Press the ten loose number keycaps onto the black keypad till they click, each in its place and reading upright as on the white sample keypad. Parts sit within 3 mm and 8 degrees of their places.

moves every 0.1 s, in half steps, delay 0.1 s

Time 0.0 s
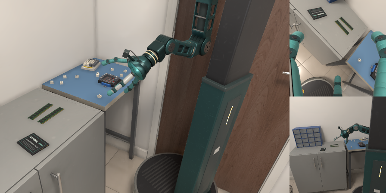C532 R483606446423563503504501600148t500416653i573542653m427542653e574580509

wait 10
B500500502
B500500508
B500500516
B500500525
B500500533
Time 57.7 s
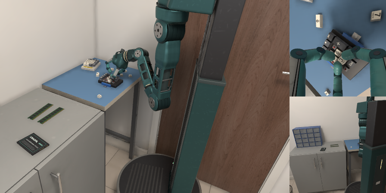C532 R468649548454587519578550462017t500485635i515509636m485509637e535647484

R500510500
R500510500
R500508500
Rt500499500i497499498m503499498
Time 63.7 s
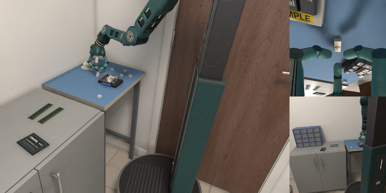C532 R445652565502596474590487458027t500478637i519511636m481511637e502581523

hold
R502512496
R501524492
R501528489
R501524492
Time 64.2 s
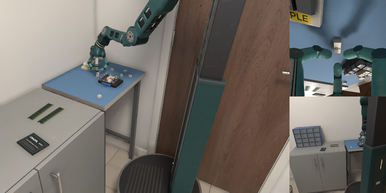C532 R445654564502597474590487458027t500478637i519511636m481511637e502581523

R502518493
R500512497
R500506497
hold
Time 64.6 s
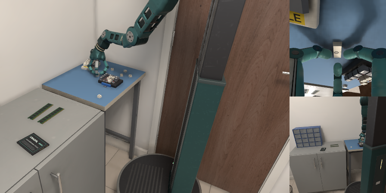C532 R445658563502597474590487458027t500478637i519511636m481511637e501581523

hold
Rt500504500i498499500m503498500
Rt500506500i496498500m505497500
Ri496498500
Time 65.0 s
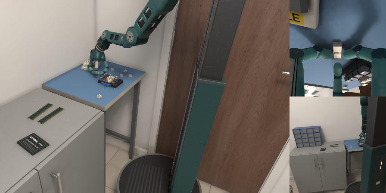C532 R445659562502597474590487458025t500480637i518510636m482510637e501581522

Rt500504500i496497500m504498500
Rt500501499i498499499m503499499
Rt500502498i496498497m503498497
hold
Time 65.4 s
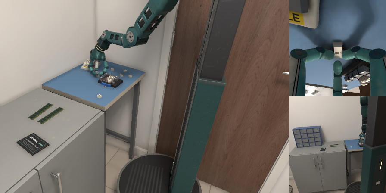C532 R445659562501597474590487458016t500483637i515509637m487507636e501581522

Rt500504498i495497497m503498498
hold
hold
R502482499503494503500
R503466497506484510500
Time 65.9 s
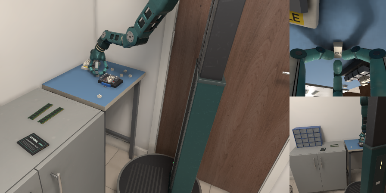C532 R445658562501597474590487458014t500483637i515509637m490506634e502582522

R508462494511466519500
R511470488515452527500
R511476488517444530500
R511482488523440530500
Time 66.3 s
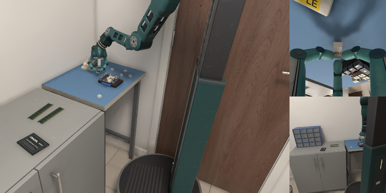C532 R446652561494598481598501478014t500483637i515509637m490506634e507586518

R512486490525438529500
R511488488526438528500
R511488491529440525500
R511490488532440522500
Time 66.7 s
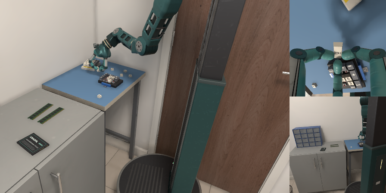C532 R448648559477597494593523529014t500483637i515509637m490506634e515590513

R511492488532440520500
R511492488534438518500
R512492490536440514500
R512492490537440513500
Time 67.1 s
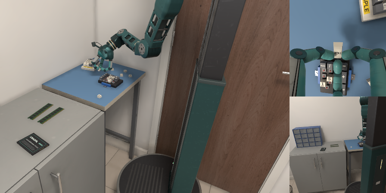C532 R450646557466594504572524566014t500483637i515509637m490506634e518591511

R511494488540442510500
R511494488539442509500
R511494488542442506500
R511494488542442503500
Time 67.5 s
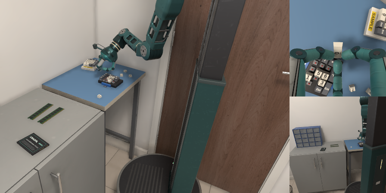C532 R452644555453587513531502595014t500483637i515509637m490506634e520593507

R511496488544442502500
R509494489543442501500
R511496488544444499500
R509494489546444495500
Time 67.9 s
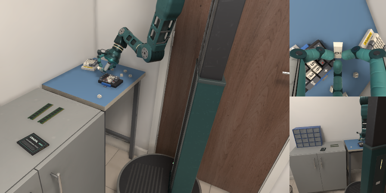C532 R454643552445582519491472596014t500483637i515509637m490506634e522594503

R511496488546444492500
R511496488546444492500
R511496488545444491500
R511496488543446489500
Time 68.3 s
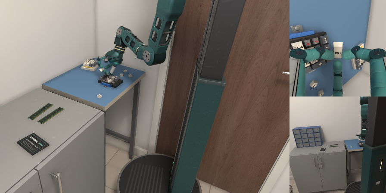C532 R456642550441578522459448574014t500483637i515509637m490506634e523595499

R511496488544444487500
R511496488542444485500
R510496487541444483500
R510498487540444482500
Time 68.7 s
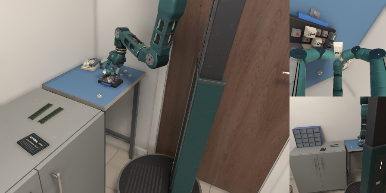C532 R459642548439576522431436533014t500483637i515509637m490506634e526596494

R511498488538442480500
R511498488538442480500
R511498488536442480500
R509498489534440479500
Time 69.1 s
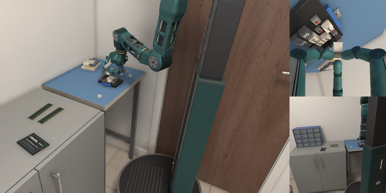C532 R461641545441579519419444484014t500483637i515509637m490506634e529597489

R509498489532440478500
R511498488529438478500
R511500488526438478500
R509500489523436478500
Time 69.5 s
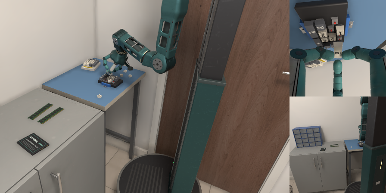C532 R463641543447584513429464440014t500483637i515509637m490506634e533597486

R509502489520436478500
R509502489519434479500
R509502489514432480500
R511502488510432481500
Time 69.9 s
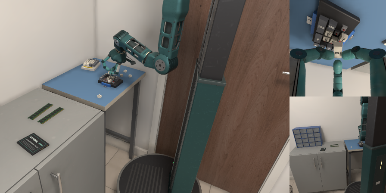C532 R465641541458590504461485409014t500483637i515509637m490506634e535597484

R511504488509430482500
R512506490505430485500
R511508491501430486500
R509510492500432487500
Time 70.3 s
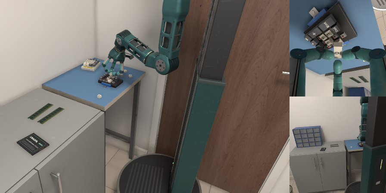C532 R468642538471595491508493401014t500483637i515509637m490506634e536597483

R508514491498438491500
R506518492496446493500
R506524495496460495500
R505526496497472497500
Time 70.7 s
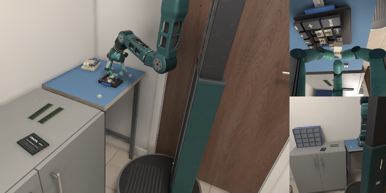C532 R470646536486597479552489416014t500483637i515509637m490506634e533597486

R503518497499486498500
hold
hold
R500500500500500500500
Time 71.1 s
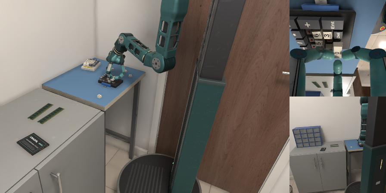C532 R471649535489597477560488421014t500483637i515509637m490506634e532597486

hold
R500504500498500501500
R500508500498500504500
R500512500
R500512500
R499510498
